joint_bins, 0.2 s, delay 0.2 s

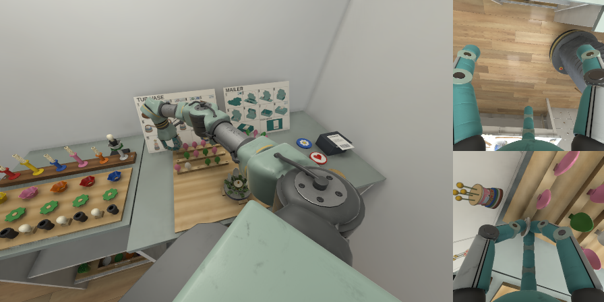R joints 82 25 -91 38 -132 103 19, 650 -346 66, -4 -16 -99, -80 59 -6, 4, tips 0 -12 146, 7 5 146, -8 5 146. L joints 115 44 -100 74 -120 127 -105, 554 334 340, 0 0 -100, 0 -100 0, 142, tips 0 82 147, 71 -41 147, -71 -41 147. Torso joints 374. Base. Head -51 45. Camera 79 -63 612, 45 -55 -70, -77 -63 0

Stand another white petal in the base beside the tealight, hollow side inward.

136 135 125 145 127 139 135 0 128 128 128 128 128 128 127 128 128 128 128 128 128 128 128 128 255 128 128 128 128 128 128 128 128 128 128 128 128 128 128 128
